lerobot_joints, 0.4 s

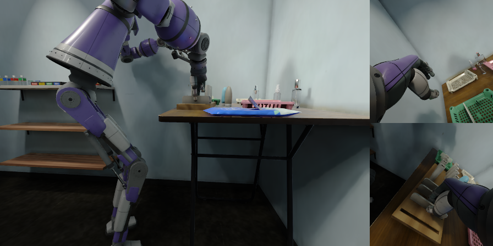R joints -3 62 -1 125 69 -48 -32, 320 -246 796, 0 0 -100, 58 81 0, 0, tips 16 38 124, 24 54 125, 8 53 125, -10 40 60. L joints 40 72 -6 125 69 -36 12, 517 231 1089, 50 -29 -82, -71 41 -58, 40, tips 15 -20 124, 24 -75 125, 6 -75 125, -10 -40 66. Torso joints 435. Base. Camera -24 -887 806, 41 90 -16, 91 -41 0
{"right_j1.pos": -3.1, "right_j2.pos": 61.6, "right_j3.pos": -0.7, "right_j4.pos": 125.4, "right_j5.pos": 69.5, "right_j6.pos": -47.6, "right_j7.pos": -31.5, "right_grip.pos": 0, "right_thumb_x.pos": 15.7, "right_thumb_y.pos": 38.4, "right_thumb_z.pos": 124.0, "right_index_x.pos": 24.1, "right_index_y.pos": 53.6, "right_index_z.pos": 125.0, "right_middle_x.pos": 7.7, "right_middle_y.pos": 52.7, "right_middle_z.pos": 125.2, "right_ring_x.pos": -9.8, "right_ring_y.pos": 40.2, "right_ring_z.pos": 60.3, "left_j1.pos": 40.0, "left_j2.pos": 71.9, "left_j3.pos": -6.3, "left_j4.pos": 125.4, "left_j5.pos": 68.8, "left_j6.pos": -35.6, "left_j7.pos": 11.8, "left_grip.pos": 42, "left_thumb_x.pos": 15.2, "left_thumb_y.pos": -19.6, "left_thumb_z.pos": 124.1, "left_index_x.pos": 23.5, "left_index_y.pos": -74.6, "left_index_z.pos": 125.5, "left_middle_x.pos": 6.0, "left_middle_y.pos": -74.5, "left_middle_z.pos": 125.3, "left_ring_x.pos": -9.8, "left_ring_y.pos": -40.3, "left_ring_z.pos": 66.1, "t1.pos": 434.6, "forward.pos": 0.0, "left.pos": 0.0, "turn_left.pos": 0.0}

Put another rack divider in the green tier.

{"right_j1.pos": -4.4, "right_j2.pos": 65.0, "right_j3.pos": 4.6, "right_j4.pos": 130.2, "right_j5.pos": 71.5, "right_j6.pos": -50.2, "right_j7.pos": -26.6, "right_grip.pos": 1, "right_thumb_x.pos": 17.2, "right_thumb_y.pos": 56.1, "right_thumb_z.pos": 117.0, "right_index_x.pos": 21.9, "right_index_y.pos": 45.0, "right_index_z.pos": 121.5, "right_middle_x.pos": 5.6, "right_middle_y.pos": 44.0, "right_middle_z.pos": 120.5, "right_ring_x.pos": -9.8, "right_ring_y.pos": 41.2, "right_ring_z.pos": 56.8, "left_j1.pos": 40.0, "left_j2.pos": 71.9, "left_j3.pos": -6.3, "left_j4.pos": 125.4, "left_j5.pos": 68.8, "left_j6.pos": -35.6, "left_j7.pos": 11.8, "left_grip.pos": 41, "left_thumb_x.pos": 15.2, "left_thumb_y.pos": -19.6, "left_thumb_z.pos": 124.3, "left_index_x.pos": 23.5, "left_index_y.pos": -74.7, "left_index_z.pos": 125.4, "left_middle_x.pos": 6.0, "left_middle_y.pos": -73.9, "left_middle_z.pos": 125.3, "left_ring_x.pos": -9.8, "left_ring_y.pos": -40.3, "left_ring_z.pos": 66.4, "t1.pos": 434.6, "forward.pos": 0.0, "left.pos": 0.0, "turn_left.pos": 0.0}
